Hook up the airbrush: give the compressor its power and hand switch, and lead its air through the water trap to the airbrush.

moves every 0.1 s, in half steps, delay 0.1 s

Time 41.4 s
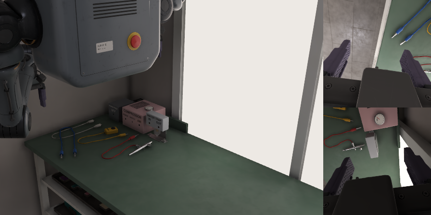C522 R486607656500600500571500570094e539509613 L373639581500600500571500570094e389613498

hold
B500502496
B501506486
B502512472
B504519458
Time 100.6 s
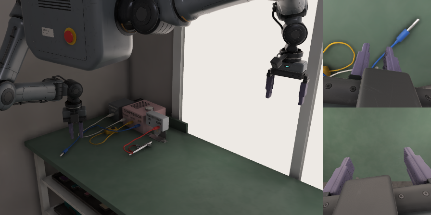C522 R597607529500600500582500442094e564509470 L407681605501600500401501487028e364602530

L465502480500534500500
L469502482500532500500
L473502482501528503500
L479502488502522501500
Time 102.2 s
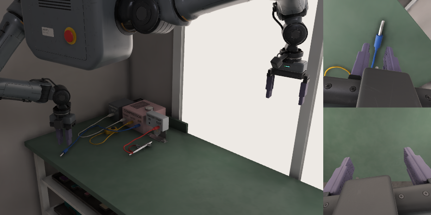C522 R597607529500600500582500442094e564509470 L397688600500600500403500524028e347597537

L500536500
L499524502
L500514500
L500506500
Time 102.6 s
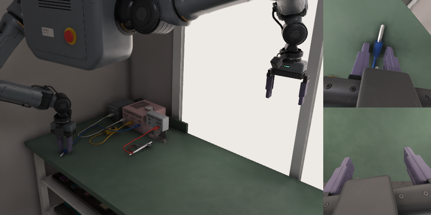C522 R597607529500600500582500442094e564509470 L397695600500600500403500525028e345598541

L500502500
hold
hold
L500500500500500500472
hold
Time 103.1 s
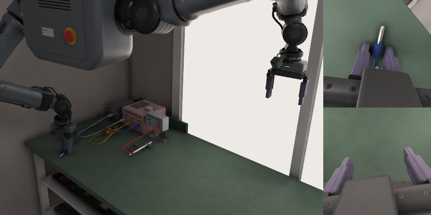C522 R597607529500600500582500442094e564509470 L397695600500600500403500525028e345598541

hold
hold
hold
hold
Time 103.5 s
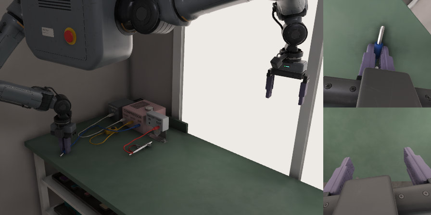C522 R597607529500600500582500442094e564509470 L397695600500600500403500525012e345598541

L500496500
L503480499
L504462500500498500500
L511458504500488500500
L521462507500476500500
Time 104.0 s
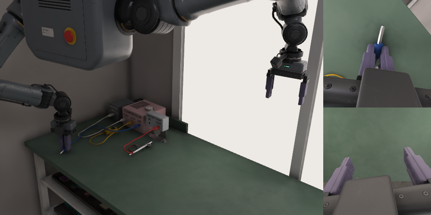C522 R597607529500600500582500442094e564509470 L397691600500600500403500525012e346598539

L529470510500468500500
L532478509500466500500
L534484510500464500500
L534486513500464500500
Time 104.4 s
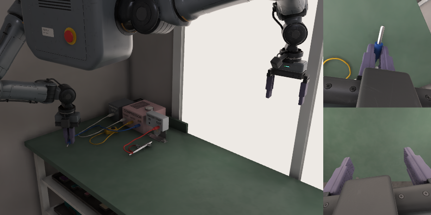C522 R597607529500600500582500442094e564509470 L403684602500600500400500503012e355600533

L537488512500464500500
L537490512500464500500
L534494513500464500500
L537496512500464500500
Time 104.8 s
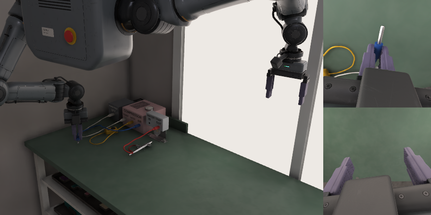C522 R597607529500600500582500442094e564509470 L411681604500600500403500475012e358603536

L538498510500464500500
L537498512500464500500
L537498512500462500500
L539498513500462500500
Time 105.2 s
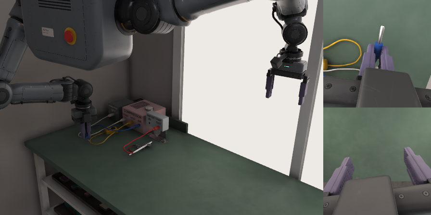C522 R597607529500600500582500442094e564509470 L420681607500600500416500446012e359608544

L537498512500464500500
L538498510500464500500
L538498510500464500500
L539498513500464500500
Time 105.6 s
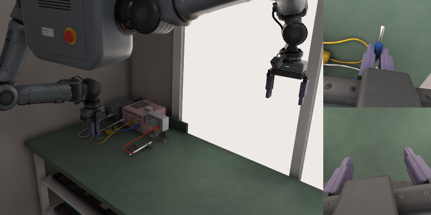C522 R597607529500600500582500442094e564509470 L428680609500600500432500427012e361611550

L539498513500464500500
L537498512500464500500
L537498512500464500500
L539498513500464500500
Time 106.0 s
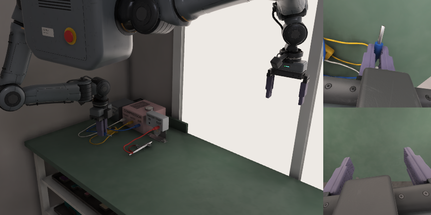C522 R597607529500600500582500442094e564509470 L437680612500600500458500409012e366616559

L539498513500464500500
L538498510500464500500
L538498510500464500500
L537498512500464500500
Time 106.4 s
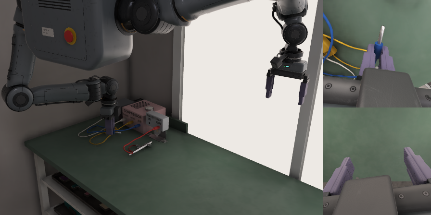C522 R597607529500600500582500442094e564509470 L445680615500600500485500401012e371619566

L539498513500464500500
L540500511500464500500
L537498512500464500500
L537498512500464500500
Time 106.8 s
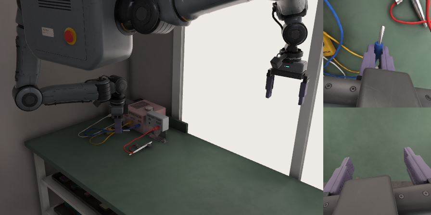C522 R597607529500600500582500442094e564509470 L454679618500600500513500401012e378621572

L538498510500464500500
L540498511500462500500
L539498513500462500500
L537498512500464500500
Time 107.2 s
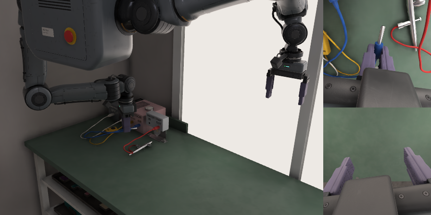C522 R597607529500600500582500442094e564509470 L461679620500600500537500407012e384621576

L537498512500464500500
L537498512500466500500
L533498512500470500500
L526498510501476498500
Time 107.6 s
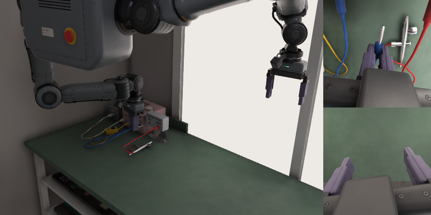C522 R597607529500600500582500442094e564509470 L471679623499600500563500423012e394622582

L519498511501486498500
L516500512
L511500509
L507500504
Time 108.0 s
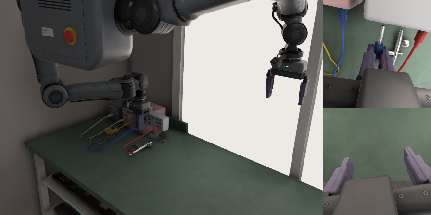C522 R597607529500600500582500442094e564509470 L475679625500600500570500429012e398621583

hold
hold
hold
L502498505499500502500
L503498506
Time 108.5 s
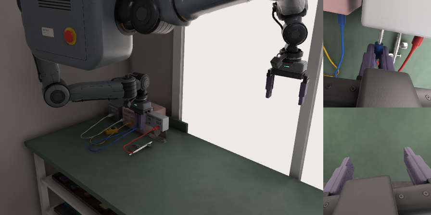C522 R597607529500600500582500442094e564509470 L475679625500600500570500429012e398621584

L507498508
L508500507
L508498509501500498500
L508496509
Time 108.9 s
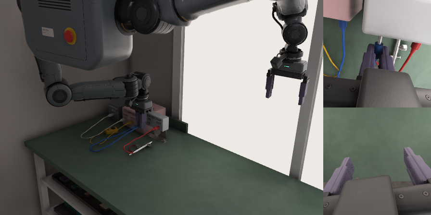C522 R597607529500600500582500442094e564509470 L477678627500600499570500429012e400621584

L507496508
hold
hold
hold
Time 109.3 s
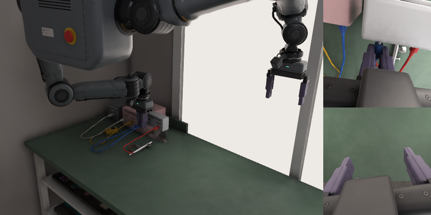C522 R597607529500600500582500442094e564509470 L478678628500600499570500428012e401621585

L510496510
L516498516
L519496520
L523494525505500496500
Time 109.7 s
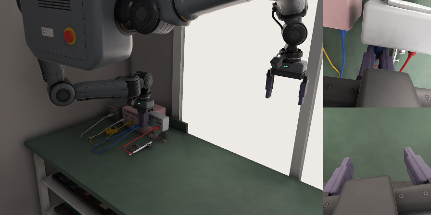C522 R597607529500600500582500442094e564509470 L479678629499600499570500429012e404620586

L525492528506500494500
L522490526507500495500
L525488528508498493500
L528488532
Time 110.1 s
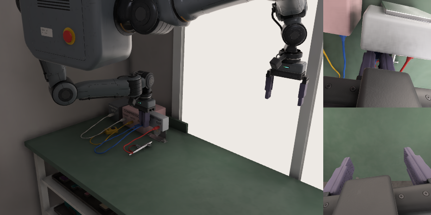C522 R596608528500600499582500442094e564509470 L480678630499600499570500429012e405620586

L530486533
L530486536509500492500
L532486537
L534486538
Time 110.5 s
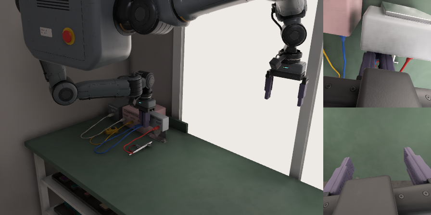C522 R596608528500600499582500442094e564509470 L480678630499600499570500429012e406620587

L536486539
L534484538
L534484538
L534484538
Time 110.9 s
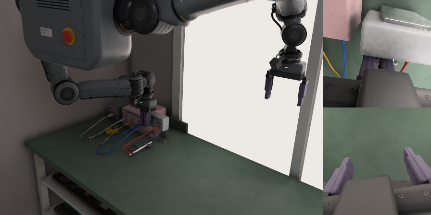C522 R596608528500600499582500442094e564509470 L481678631499600499570500429012e407620587

L532484537
L530486533
L521490524506500494500
L511494513504500498500
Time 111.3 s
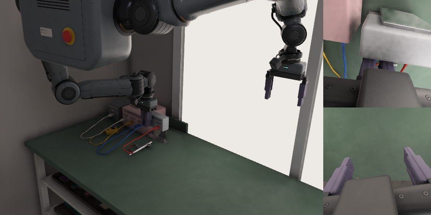C522 R596608528500600499582500442094e564509470 L482678632500600499570500429012e408620587

L503496506501500498500
L497500501500500500500
L498500499
hold
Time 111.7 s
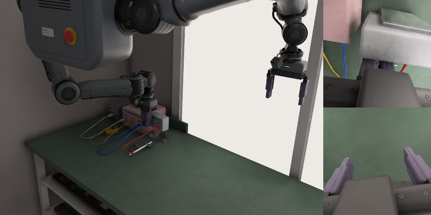C522 R597607529500600500582500442094e564509470 L482678632500600499570500429012e407620587

hold
L498500499500500500528
hold
hold
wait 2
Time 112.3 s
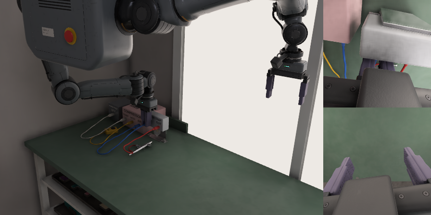C522 R597607529500600500582500442094e564509470 L482678632500600499570500429022e406620586

hold
hold
hold
L498492499
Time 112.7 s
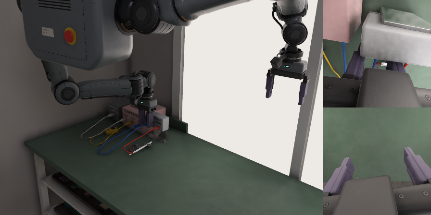C522 R597607529500600500582500442094e564509470 L482678632500600499570500429040e406620586

L495476497
L491458492503500499500e480500519
L486446485505500496500e463502520
L480444482510500490500e445504512
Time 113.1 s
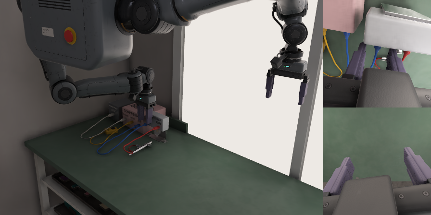C522 R597607529500600500582500442094e564509470 L480670630501600502570500429040e401620590

L476452477516500484500e429504503
L478462478517500482500
L483472481513500485500
L489480487510500490500
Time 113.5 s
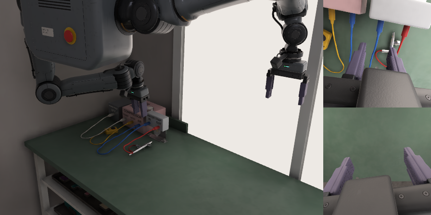C522 R597607529500600500582500442094e564509470 L476662626512599512570500429040e390621590

L493488492506500494500
L497494498502500497500
L498498499502500497500
hold
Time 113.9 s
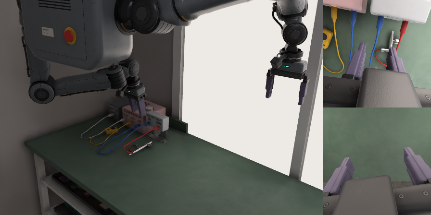C522 R597607529500600500582500442094e564509470 L474659625517597516570500429040e384620590

L498500499
hold
hold
hold
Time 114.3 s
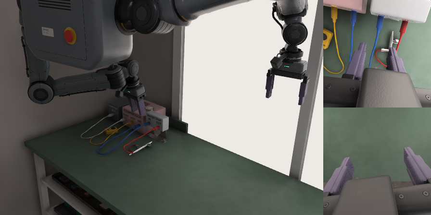C522 R597607529500600500582500442094e564509470 L474659625517597517570500429040e383620590

hold
hold
hold
hold
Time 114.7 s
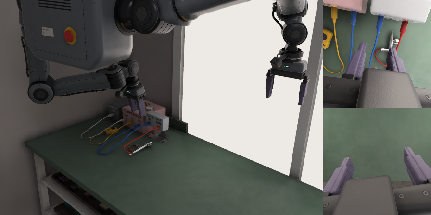C522 R597607529500600500582500442094e564509470 L474659625517597517570500429040e383620590

done
